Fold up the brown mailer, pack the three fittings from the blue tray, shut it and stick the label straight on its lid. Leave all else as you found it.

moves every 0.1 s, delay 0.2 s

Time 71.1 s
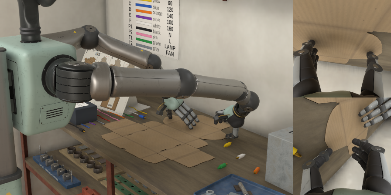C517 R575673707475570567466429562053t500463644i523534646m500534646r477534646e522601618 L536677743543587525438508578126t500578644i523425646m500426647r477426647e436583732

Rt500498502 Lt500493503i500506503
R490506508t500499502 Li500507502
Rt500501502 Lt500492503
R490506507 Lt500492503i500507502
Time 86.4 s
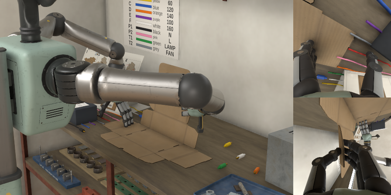C517 R536643682475536590403494475000t500491643i523507646m500505645r477503645e525587550 L461677751494600504416493554126t500576645i523422645m500422645r477422645e399573755

R482505481505496487500e492498480 Li500507503m500508503r500508503
R476508477507491480500 Li500508503m500508503r500509503
R475511477507486475500 Lm500508503r500509503
R476515478506485473500e493506485 Li500509504m500509504r500509504
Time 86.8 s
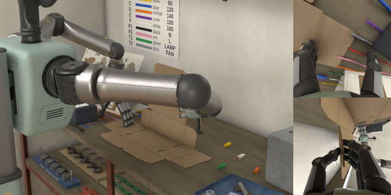C517 R531643677475534591405508471000t500490643i523507646m500505645r477503645e522587543 L462677751495600503416494554126t500576645i523423645m500423645r477424645e399573755

R477518480505486471500
R479521482503487471500 Li500509504r500509504
R481522484502488471500e495505491 Lm500509503
R486521487501482472500e500503499 Li500509503
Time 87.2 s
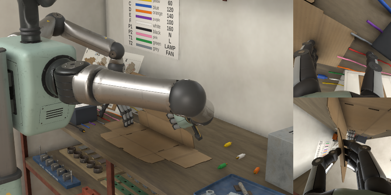C517 R521649668470535589425548455000t500490643i523507646m500505645r477503644e519589536 L462677751495600504416494554126t500576645i523425646m500425646r477425646e399573755

R490519490500475473500e507496511
R492517492499476474500
R492516493498480476500
R492516494497483478500t500521489i500481490r500487493e506497511
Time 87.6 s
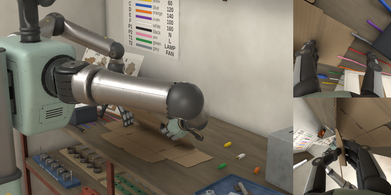C517 R514657662462546580466573441000t500490643i523506646m500505645r477504645e520588538 L462677751495600504416494554126t500575645i523426647m500427647r477426647e399573756

R492514494497486481500
R494509495498491489500r500485492 Li500507502r500507502
hold
hold
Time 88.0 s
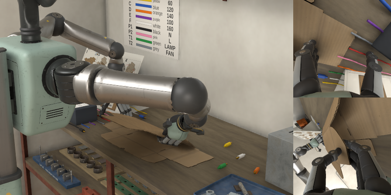C517 R511663660461559570501577436000t500490643i523506645m500505646r477505646e521587541 L462677751495600503416494554126t500575645i523427647m500427647r477426647e399573756

R499501499499499499500 Lm500506502
hold
Ri500482490m500483490r500484490
Li500506502
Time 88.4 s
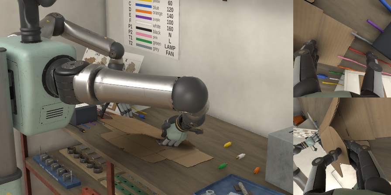C517 R511664660461560570504577436000t500490643i523506645m500505646r477505646e521587541 L462677751495600503416494554126t500575645i523427647m500427647r477426647e399573756

hold
R501498500498500502500 Lm500506502
R507488505494501511500
R515478511490503520500 Lr500507502
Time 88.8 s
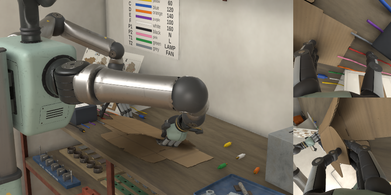C517 R511664660461560569504576436000t500490643i523506645m500505646r477505646e521587541 L462677751495600503416494554126t500575645i523427647m500426647r477426647e399573756

R522472517486505527500
R527469521483507531500
R532471525480509534500 Lm500505502r500506502
R535476528479511536500t500520490i500483491m500483490r500483490 Li500506502
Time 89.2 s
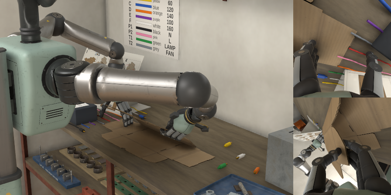C517 R516656663449557564481566427000t500490643i523506645m500505646r477505646e525585549 L462677751495600504416494554126t500575645i523426647m500427647r477427647e399573755

R538483530477512535500
R539490531476512534500 Li500506503
R535498529479510530500
R530504524482507526500 Lr500505503
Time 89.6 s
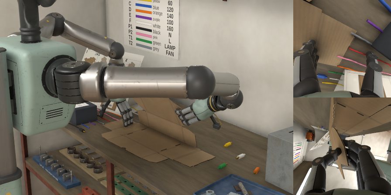C517 R531645674431543558446523419000t500490643i523505645m500505646r477505645e530587570 L462677751495600503416494554126t500575645i523426646m500426647r477427646e399573756

R525507520484504522500i500485492m500483490
R519508516487504517500e485525555
R508506507493508507500e498511506 Li500508503
R497503498499511497500
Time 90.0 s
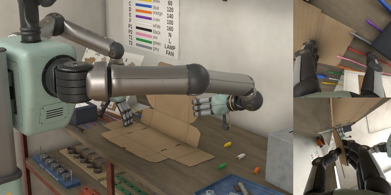C517 R546644686422528556438474426000t500490643i523505645m500505645r477505645e528596604 L461677751495600503416494554126t500575645i523425647m500426647r477426647e399573756

R492500492501512492500 Lr500506502
R492499492501512491500
R495499494501509494500 Li500508502r500505501
hold
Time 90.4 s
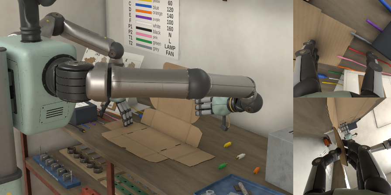C517 R546644686430530565428474435000t500490643i523505645m500505645r477505645e531595590 L462677751495600503416494554126t500575645i523425647m500427647r477426647e399573756

R500501499500501499500 Lm500504501
hold
Li500508503
Rt500519490i500488494m500485491r500484491 Lm500503502
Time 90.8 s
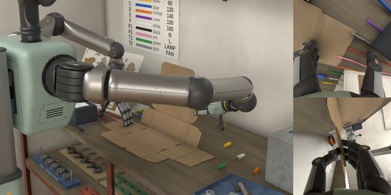C517 R545644685437533571422480441000t500490643i523504645m500504645r477504645e531597579 L462677751495600503416494553126t500575645i523426646m500427647r477427647e399573756

Rt500509496i500494497m500493496r500493496 L496498501r500504502
Rt500499500i500501500m500501500r500500501 L497485500r500504501
R506498492r500501500 L504478495502501503500m500503501
R513493482 L510477489501503501500i500497499m500498499r500498499
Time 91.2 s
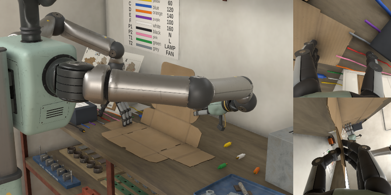C517 R545644685438533571422480441000t500489643i523505645m500505645r477505645e531597579 L461675752493600504416492553126t500575645i523432649m500429648r477430648e399571755

R515489477499501499500t500499500i500500499m500500499r500501500 L519484480501506499500i500494498r500496499e519489490
R511489478498501497500t500499500i500501500m500502500r500502500 L527492472500509498500i500493498r500496499e527492487
R502492479494501493500t500494500i500506500m500507500r500507500 L533497467499510497500m500498499
R491495481490502489500t500488501i500514501m500513501r500513501 L535500465499511497500
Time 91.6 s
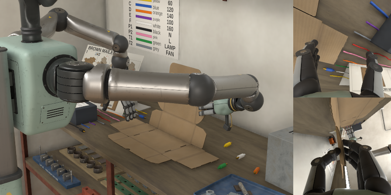C517 R551641677439536571421480442002t500487644i523508645m500507645r477506645e531593575 L469668744494600505421492560126t500575645i523428647m500427647r477427647e406567751

R478498483486504484500t500484501i500516501m500515501r500515501 L535501465499511496500
R467501483482505480500t500486501i500515501m500515501r500515501 L535500465499511496500
R461502483480506478500t500485500i500512500m500514500r500514500 L533501467499510496500
R459502485479506477500t500484499i500512500m500513500r500513500 L532503470499510496500e529503480
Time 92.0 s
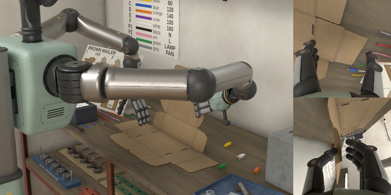C517 R543641669454561564414487450031t500473645i523523647m500522646r477521646e528585560 L485668728500600504431497572126t500576645i523426647m500426647r477427647e419568745

R458503486478505476500t500485499i500508500 L526510480500507497500
R459504486478505476500t500489499 L518517492500504498500
R459506487480506477500 L509521500
R458506489481506477500e502465544 L504519502
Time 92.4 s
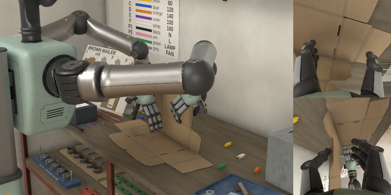C517 R527644662486589542409504460059t500457644i523533647m500534646r477533646e527577558 L496673719504600504439499579126t500576645i523426647m500426647r477427647e428571738

R457509491484505478500t500501500e497454558 L501516502
R457512494487504479500t500503500e491453570 L499513501
R457517498492504481500t500505501e483457579 L498510500
R459521502497503483500t500506501e472462586 Li500502500
